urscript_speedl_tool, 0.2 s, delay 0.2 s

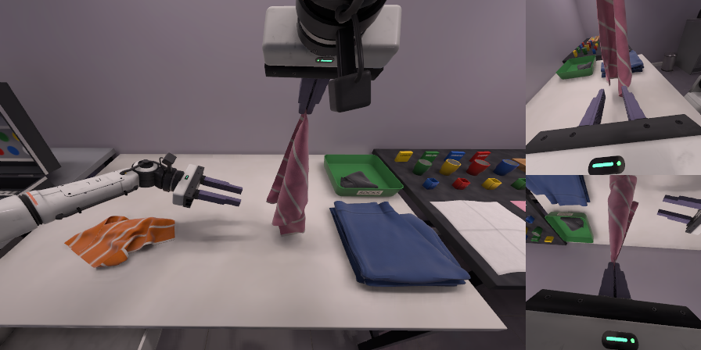R 82 113 339, 11 69 71, -99 0 15, 2. L -78 394 369, 94 34 -1, -1 -1 -100, 40. Base. Head 0 40. Camera 1376, 0 64 77, 100 0 0

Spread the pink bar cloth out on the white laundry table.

speedl(in_tool([0.000, 0.000, 0.000, 0.00, 0.00, 0.00]), a=5) # right
rq_move(245) # right
speedl(in_tool([0.004, -0.025, 0.087, -0.01, 0.05, 0.04]), a=5) # left
rq_move(176) # left
set_base([0.000, 0.000, 0.00])
set_head([0.00, 0.00])
